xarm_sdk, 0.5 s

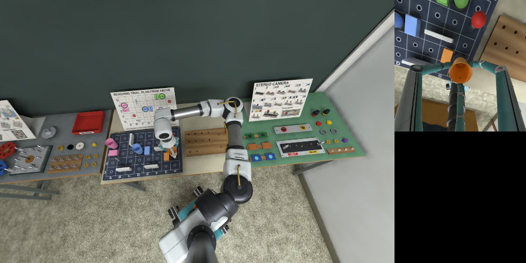R 427 -113 128, 0 0 -100, -65 -76 0, 47, tips 0 -29 198, 26 15 199, -25 14 199. Base. Head -36 62. Camera 65 -45 1030, 38 -27 -89, -59 -81 0
arm.set_servo_cartesian([427.2, -113.4, 127.5, 179.8, -0.2, -40.9])
arm.set_gripper_position(226)
arm.move_thumb(0.0, -29.4, 198.4)
arm.move_index(26.5, 15.3, 199.3)
arm.move_middle(-25.2, 14.4, 198.7)
base.move(0.0, 0.0, 0.0)
head.move(-36.1, 62.1)

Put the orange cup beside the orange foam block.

arm.set_servo_cartesian([426.5, -112.3, 109.1, 179.9, 0.1, -40.1])
arm.set_gripper_position(154)
arm.move_thumb(0.0, -20.8, 196.5)
arm.move_index(11.7, 7.8, 195.3)
arm.move_middle(-12.2, 9.1, 195.7)
head.move(-36.0, 62.1)
